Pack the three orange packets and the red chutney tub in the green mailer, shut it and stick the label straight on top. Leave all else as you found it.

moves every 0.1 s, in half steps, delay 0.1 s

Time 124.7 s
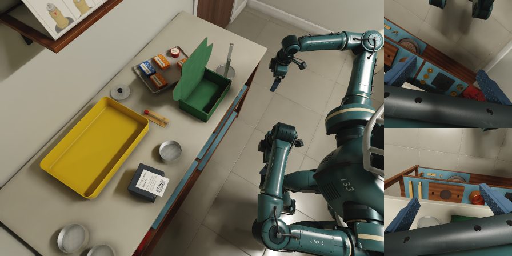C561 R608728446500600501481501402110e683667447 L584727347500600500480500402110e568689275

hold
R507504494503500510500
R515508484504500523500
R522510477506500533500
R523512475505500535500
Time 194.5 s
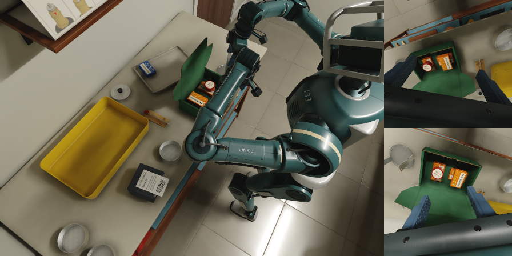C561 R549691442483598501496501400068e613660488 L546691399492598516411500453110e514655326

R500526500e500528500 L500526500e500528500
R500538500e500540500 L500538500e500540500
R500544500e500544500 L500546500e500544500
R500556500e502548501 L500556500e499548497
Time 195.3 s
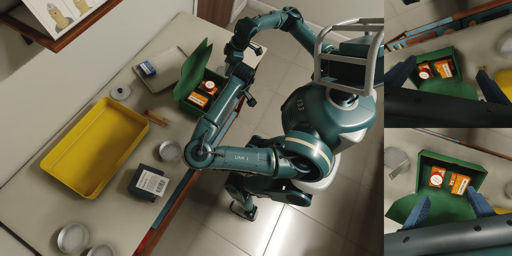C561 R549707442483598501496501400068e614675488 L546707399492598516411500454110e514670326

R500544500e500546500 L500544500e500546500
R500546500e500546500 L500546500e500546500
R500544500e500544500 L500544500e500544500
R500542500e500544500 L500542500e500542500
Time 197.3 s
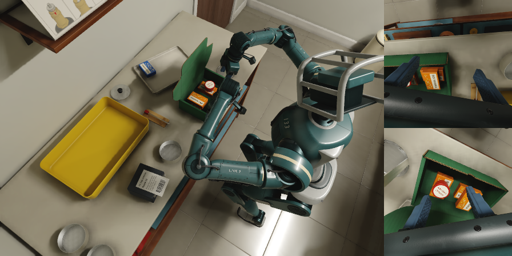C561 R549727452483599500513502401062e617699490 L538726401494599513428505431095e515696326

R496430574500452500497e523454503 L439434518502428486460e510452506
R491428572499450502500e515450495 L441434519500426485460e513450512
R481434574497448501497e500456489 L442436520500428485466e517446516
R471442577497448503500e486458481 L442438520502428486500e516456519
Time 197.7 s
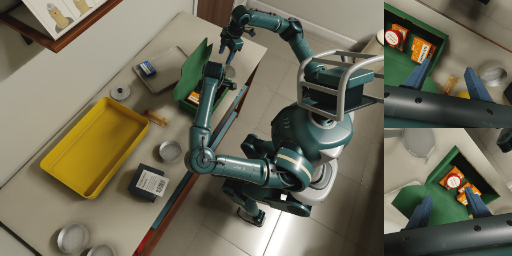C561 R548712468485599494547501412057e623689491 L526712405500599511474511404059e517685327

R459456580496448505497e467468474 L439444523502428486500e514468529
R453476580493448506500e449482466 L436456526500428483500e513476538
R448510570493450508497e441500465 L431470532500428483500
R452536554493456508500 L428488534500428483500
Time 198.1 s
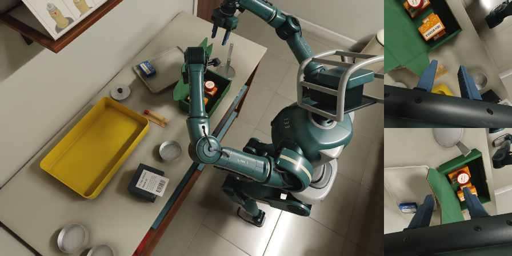C561 R540704485487598484576499435051e616683485 L512701410505599513528511405038e520677333

R470532531496472505497 L429506536500430483500
R487516510 L432520535501430481500
R498504499502498501497 L442534533502436484500
L453544531502444486500
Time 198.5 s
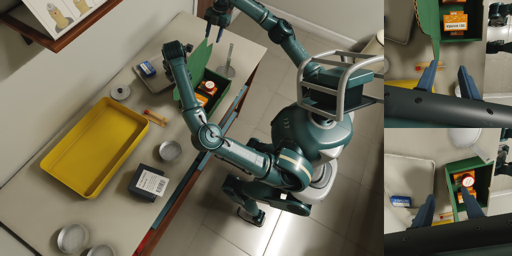C561 R535709490488597479586500449045e608684480 L497703418511598518576503435038e523678346

R498502499502502501497 L473532519499466491500
L491514507501486496500
R500500500500500500497 L500500500
hold
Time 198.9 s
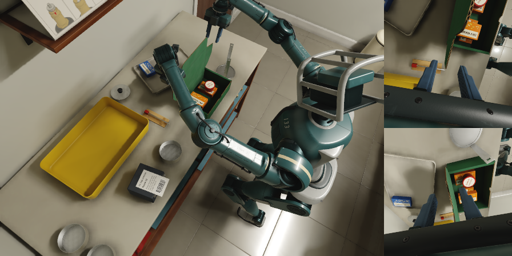C561 R535709490487597479586500448039e608684481 L493707421513597521586500448038e522680348

R500500500
hold
L500500500
hold
R503500499
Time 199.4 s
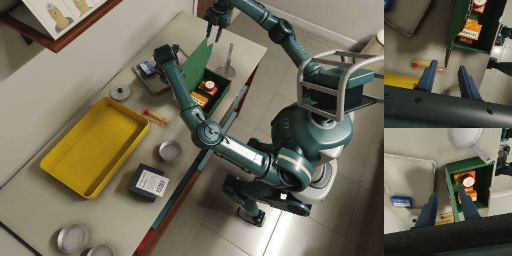C561 R535709490488597479586500448039e608684480 L493707421513597521585500448038e522680348

hold
R500500500
hold
hold
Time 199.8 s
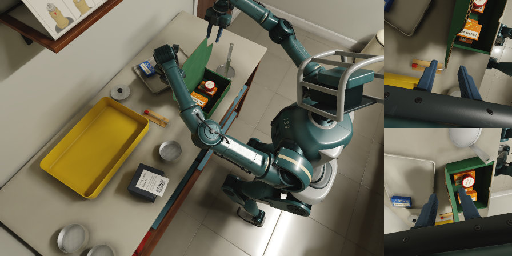C561 R535709490488597479586500448039e608684481 L493707421513597521585500448038e522680348

R499526497500502500490 L500528504500500500490
R499552497500502500486 L501554509500500500486
R497560497 L500560511
R496548494500500500472 L503546508500500500472
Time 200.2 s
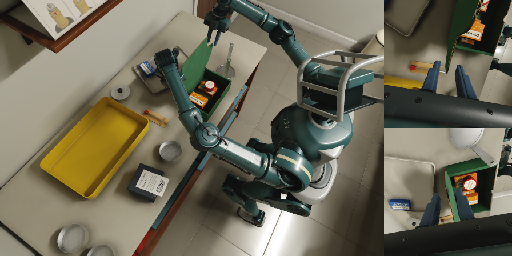C561 R535716490487597479585500448025e610688483 L493714422513597521585500448025e521683347

R495534491 L506534507
R496526494 L504526506
R497514497 L501514503
L499510502
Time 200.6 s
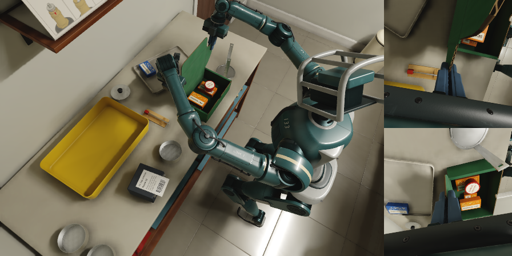C561 R534722488487597480585501448003e611692485 L494720423512597521585500448003e520687346

R498510499
R498512499
hold
R499512497498502499500 L499512502498496499500
R502512494499516497500e516500509 L504512500498484499500
R507512492499528497500 L507512499498470499500
R508512490499536497500 L510512497498462499500
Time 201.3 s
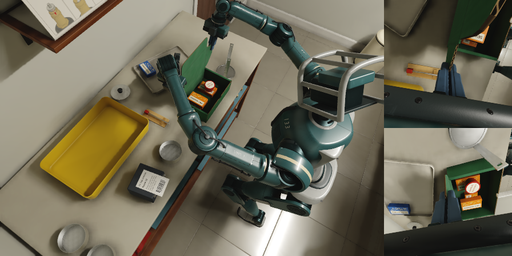C561 R534722488486597480582501443002e612692486 L495720423511597522588501452002e519687345

R508512490499538497500 L512512498498460499500
R506512490499538497500 L511512500498460499500
R506512490499538497500 L511512500498460499500
R504512489499538497500 L513512501498460499500
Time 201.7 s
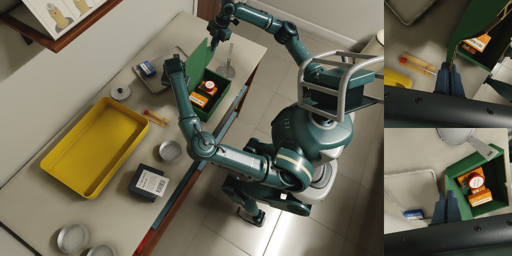C561 R536722486480597485565501424002e618692489 L497720422505597524597501477002e518686339

R505512487499540497500 L512510503498460499500e502490486
R504512489499540497500 L512510503499460497500e502484494
R503512488500540496500 L511510504499460497500
R503512488498538495500 L511510504498462499500
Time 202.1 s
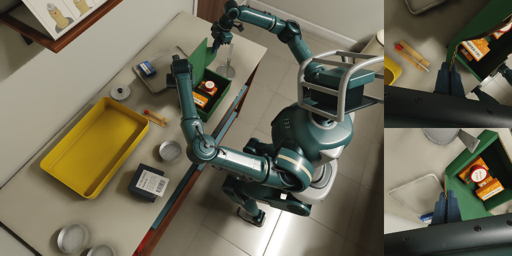C561 R538722483476597491541501409002e622692491 L500720422498597525600501505002e518683336

R503512488498538495500 L511510504498462499500
R503512488500540496500e504492500 L512510507498460499500
R501512487500540496500e501490498 L510510506498460499500
R501512487498538495500e497492497 L510510506499462497500
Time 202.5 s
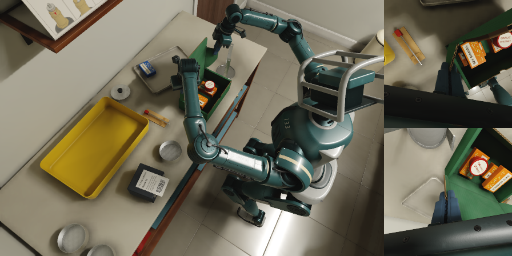C561 R538722481474597497515501401002e624691492 L503720422491597524595501532002e519681336

R498512488498540495500 L510510508499460497500
R498514488498540495500 L510510508498460499500
R498514488498540495500 L509510510498460499500
R497514490498540495500 L509510510498462499500
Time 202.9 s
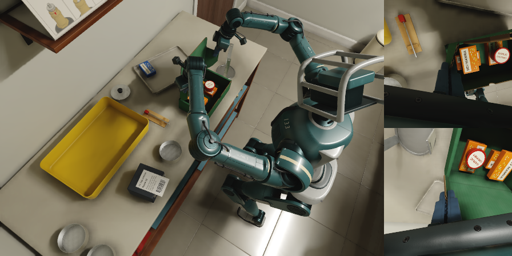C561 R538722477474596505484500401002e623689491 L506720424485597520580500560002e521678339

R496514490498540495500 L507510509499462497500
R495514491498540495500 L506510511499460497500
R495514491498540495500 L506510511498460499500
R497514490498536499500 L507512509500464500500
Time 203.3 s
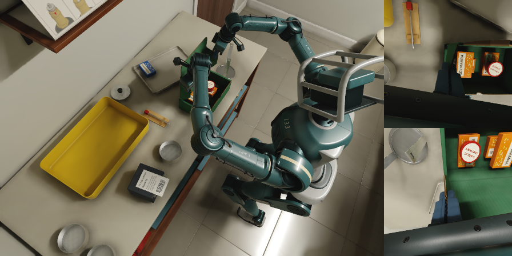C561 R537722475476596512457500410002e620688489 L508720426480597515561500579002e523676343

R501516492501532503500 L509514506504468506510
R508520490505524509500 L513522501511474515506
R512522492507514514500e527502513 L516528498516480526500
R516526493510508517500 L521522496520488532500
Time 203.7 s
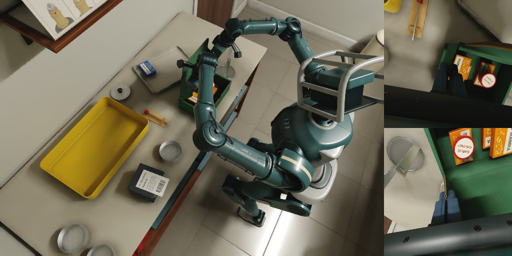C561 R538722472474595518442500419002e621687489 L510723426471595515545500590006e524674343

R517526496510504519500 L519522495519494533500
R515528495510504517500 L516526493519498533500e504484484
R514528497510502517500 L513528494517500533500
R514528497510502517500 L510528496517500533500
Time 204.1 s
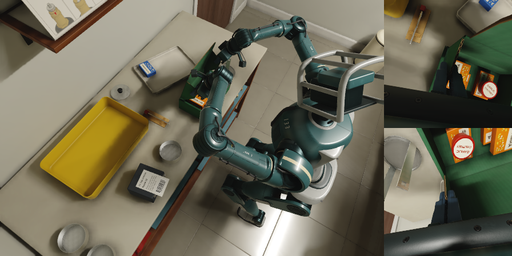C561 R541725470460588527440497420002e628688492 L514728425449582525540497592007e524671339

R513530499510502517500 L510528497517498533500
R512530498510502517500 L510528497517498533500
R512530498511502515500 L508528497519498533500
R512530498511502515500 L505528498519500533500
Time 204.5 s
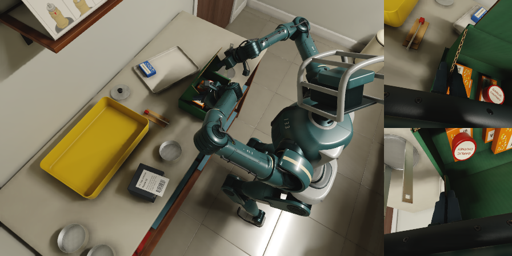C561 R544728468447577535441495420002e633691495 L516733423430563534540495591007e524671341

R512530498513502516500 L503530499519500533493
R510530497511502515500 L503528499516502535500e504524549
R510528497509502515500 L499528497513504533500e507524548
R506518500506504507500 L497522497509502521500
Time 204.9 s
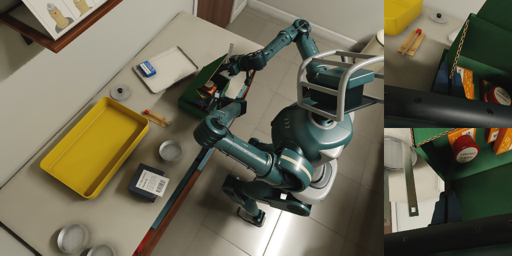C561 R547733466435563541442493419002e637697497 L517739423417535543544494590002e525677352

hold
hold
hold
R501502503500502496514
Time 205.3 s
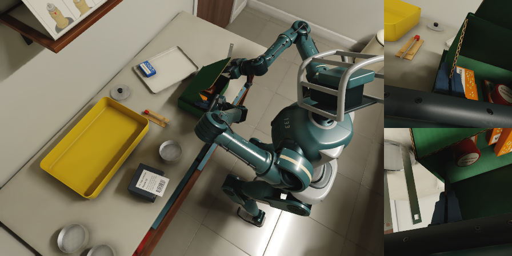C561 R548735466433560543442493419002e637697497 L518740423415528545545494589002e525678353

hold
hold
hold
R506494496
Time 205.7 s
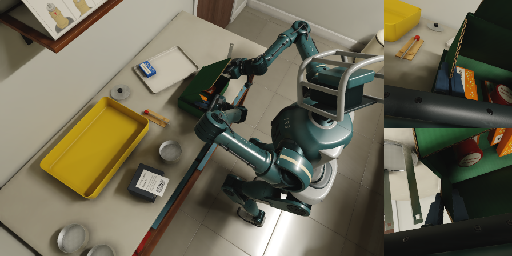C561 R548735466434561543441494419016e637697497 L517741423415528545545494589002e525678354

R518482488
R530466473495500496500
R537448457489496491500e509462495
R532432448484492487500e504452491
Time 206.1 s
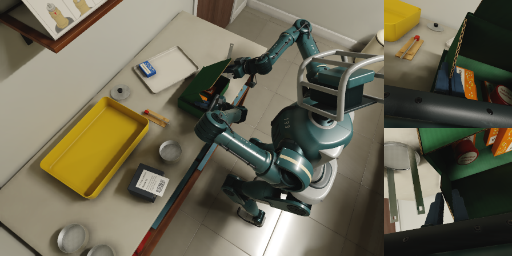C561 R552730463435564542441493419016e637695497 L517741423415528545545494589002e525678354

R520422445479490483500e496450488
R504416448474490483500e485452483 L496504499
R490412451474490485500e477456482
R473414455473488487500e468462478
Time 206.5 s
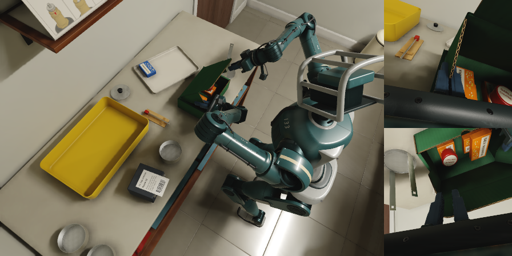C561 R556713452441576527445486417016e637685494 L517741423415528545545494589002e525679354

R456422461471488486500
R435444469470488488484
R418480478470488490500
R424518485471490492500
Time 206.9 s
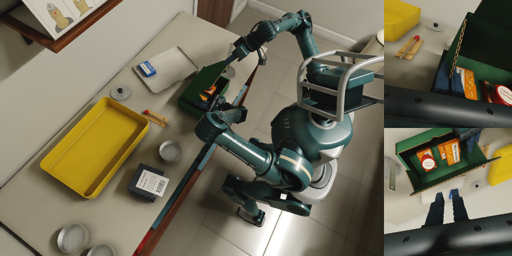C561 R545699444447585506450474417011e628679489 L517741423415528545545494589002e525679354

R452548485474492496500
R488560482481494499500
R519554480
R532548480
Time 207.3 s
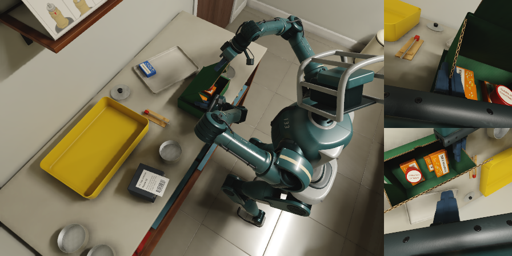C561 R537708440450586488454462420000e621686489 L517741423415528545545494589002e525679354

R528550485e519514512
R516558492
R505560498
R497558503
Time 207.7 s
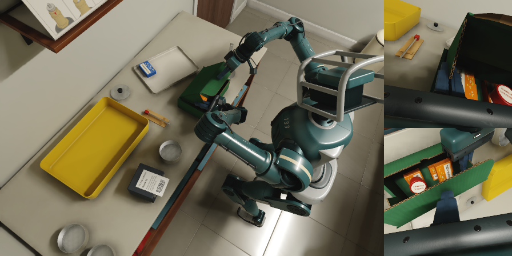C561 R542717438449585488455462420000e625690492 L518741423415527545545494589002e525679354

R491550507
R487542510
R485540511
R485538511
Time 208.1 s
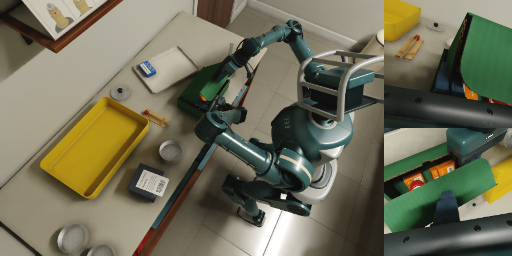C561 R540724438448584488456461419000e625694493 L517742423415527545545495589002e525679354

R487538510
R499520504
R508492497
R511478494
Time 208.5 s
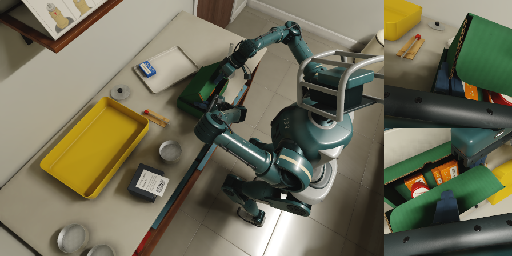C561 R540726439450586488455462419000e624695493 L517741423415530544544494590002e525679353

R509470495
R504474500
hold
R500496500
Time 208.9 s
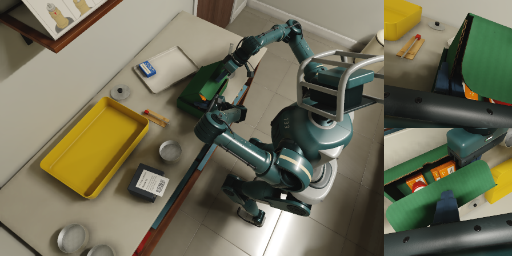C561 R541722438450586488454462420000e624693492 L517741423415529544544494589002e525678353

hold
hold
L500500500503500499514
hold
hold
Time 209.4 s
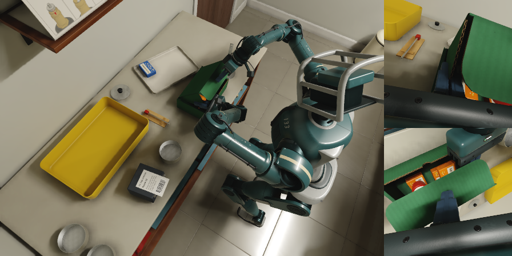C561 R541722438450586488454462420000e624693492 L517741423415530544544494589009e525678353

hold
L510500496
L524500488
L535498482
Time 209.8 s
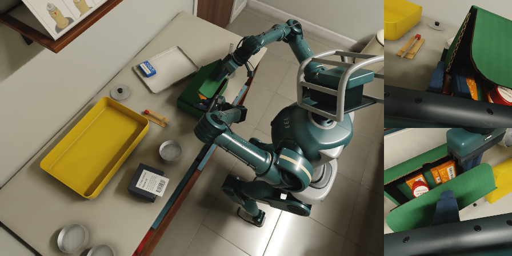C561 R541721438450586488454462420000e624693492 L518741422415529544544493589016e525679353

L539496479
L522496466498502499500e500488489
L492496445496502494500e488476445
L463494438493504484500e481468397
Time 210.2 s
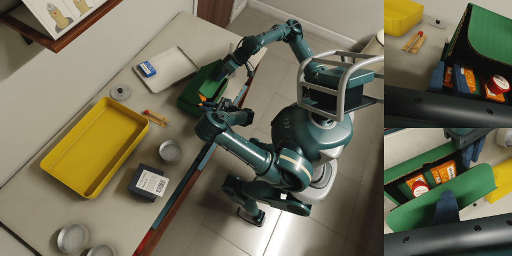C561 R541721438450586488454462420000e624693492 L524740416416530545545494589016e525677350

L450488454491508475500e484464368
L445480471487510467500
L443474481486510464500
L444470490486512464500e507498386
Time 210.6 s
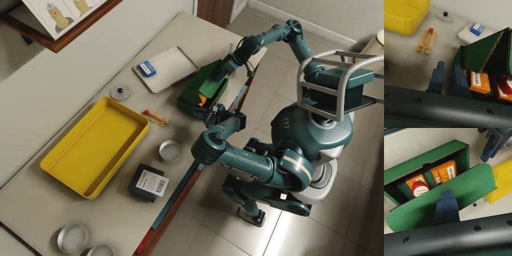C561 R541722438450586488454462420000e624693492 L513737406426549546548491587016e523670322

L441466496485512464500e509504413
L443466507485510464500
L448464522486510464500
L458470541486508464484
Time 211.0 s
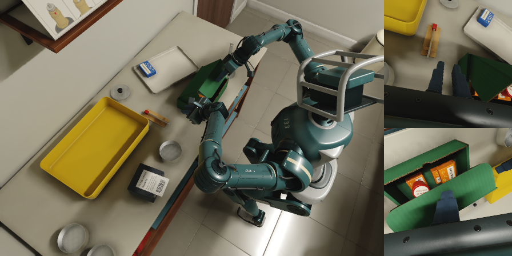C561 R541722438450586488454462420000e624693492 L503731406443569545552488585016e525670310

L473478560485508464500
L491490576485508464500
L508502583485508464500
L519512585485506464500
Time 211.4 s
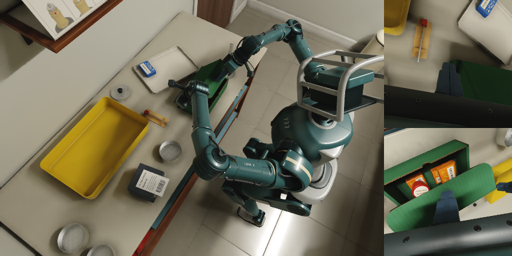C561 R541722438450586488454462420000e624693492 L496726418466585539552483583000e524669322

L529518587486504464500
L535522590487504462500
L540526587486504464500
L547534575487502467500
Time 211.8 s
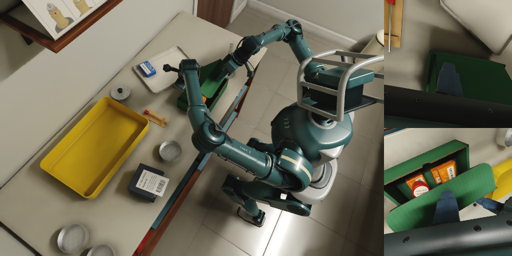C561 R541722438450586488454462420000e624693492 L502729437492595530550478583000e524676347

L554542552491500475500
L543534528494500483500
L522516511
hold
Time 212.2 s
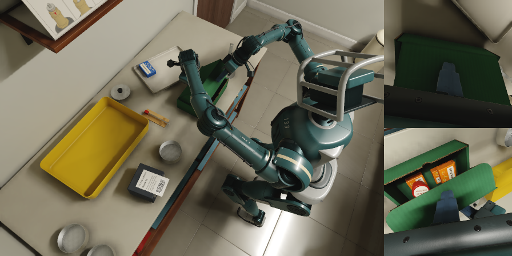C561 R541722438450586488454462420000e624693492 L513736448512597523547475584000e528685364

hold
hold
R496518500 L504508495
R494534498500498500500 L507510494500502500500
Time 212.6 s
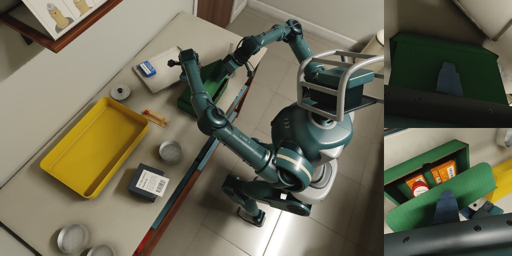C561 R541722438450586488454462420000e624693492 L513736449512597523547474584000e528685364

R497546497e501514503 L509512493
R499546497 L509512493
R501548496 L509512493
R501552496 L509514493498500499500
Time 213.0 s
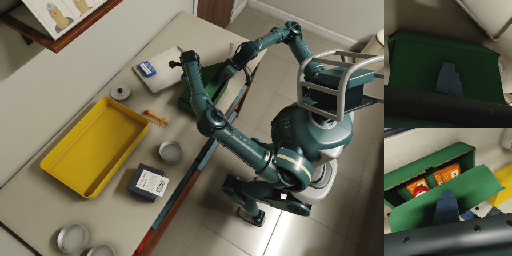C561 R541729438450586488455462419000e625696493 L515737448512596523548474584000e527685363

R501552498 L510516491
R502548501502500501500 L510518491
R502540501 L510518491
R503532499 L509520493
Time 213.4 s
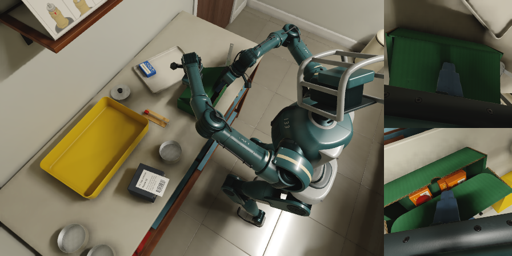C561 R542740437451586488455463419000e625701494 L516739447512596523548474584000e526685361

R503520499 L509520493
R504512500 L509520493
R504508500 L509522493
R505506498 L509524495
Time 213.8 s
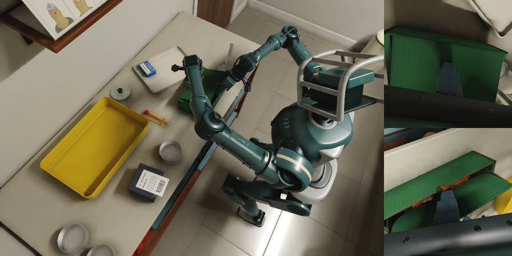C561 R544745436451586488455463419000e626703494 L518742447512596523547474584000e526685360

R506496496 L507526494
R510484496 L506528496
R519468501 L506528496
R524458510 L506532496
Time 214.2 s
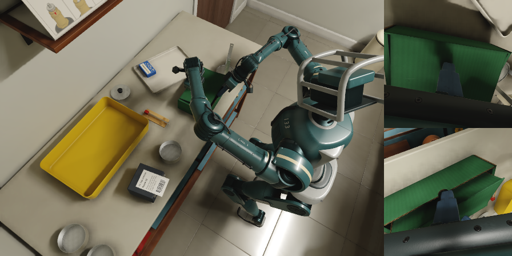C561 R546745435451586487455463419000e627703494 L518744446512596524548473584000e525686359

R528456522e536474508 L503524497
R529456529 L501516496
R519474523 L501516498
hold
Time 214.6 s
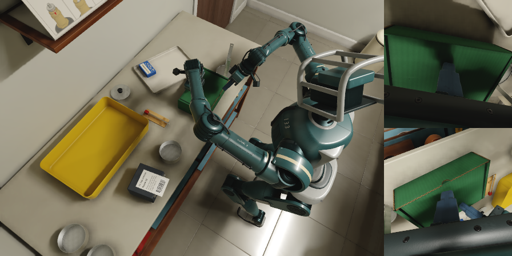C561 R553735439450586488455463419000e635698496 L519746446512596523548474584000e525687359

R500500500
R498500499
hold
hold
R497500503
